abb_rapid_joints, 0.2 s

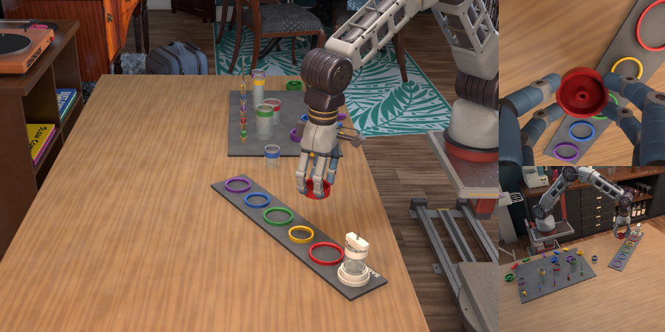R joints -41 37 79 -1 63 -23, 791 421 95, 1 -1 -100, 44 90 0, 42, tips 19 -29 146, 18 29 146, -18 30 146, -18 -28 146. Torso joints 344. Base. Camera 943 1577 772, -1 -88 -48, -100 0 1
MoveAbsJ [-41.1,37.2,79.2,-0.8,63.4,-22.6], vmax, fine, tool0;
g_MoveTo 42.0;
Set_thumb [18.8,-28.6,146.4];
Set_index [18.4,29.4,146.1];
Set_middle [-18.4,29.5,146.1];
Set_ring [-18.4,-28.4,146.4];
Set_torso [344.4];
Set_base [0.0,0.0,0.0];

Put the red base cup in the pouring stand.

MoveAbsJ [-44.6,42.2,71.3,-0.4,65.9,-19.4], vmax, fine, tool0;
g_MoveTo 27.1;
Set_thumb [18.5,-16.4,143.6];
Set_index [18.4,11.9,141.7];
Set_middle [-18.4,12.1,141.8];
Set_ring [-18.4,-11.7,142.1];
Set_base [0.0,0.2,0.0];
